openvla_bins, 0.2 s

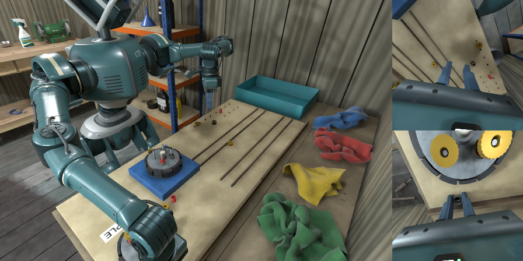R -68 337 470, 1 82 57, 61 -46 65, 20. L 52 -111 883, 0 83 55, -8 -55 83, 28. Base. Camera 567, -1 -83 -56

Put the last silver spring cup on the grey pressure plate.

128 100 110 128 128 128 0 128 128 128 128 128 128 65 128 128 128
